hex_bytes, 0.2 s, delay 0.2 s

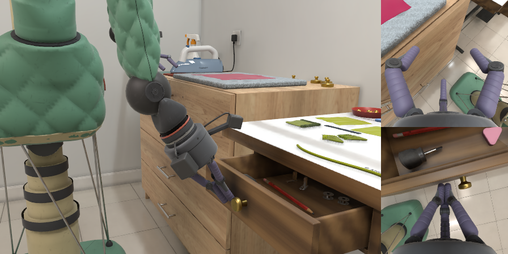R 69 268 594, 57 81 11, 56 -29 -77, 2. L -84 88 1228, 74 60 -30, -9 -35 -93, 102. Camera 295, 0 22 97, 100 0 0

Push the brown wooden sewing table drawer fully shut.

9178468D57EC826803FFF800800800800800800000
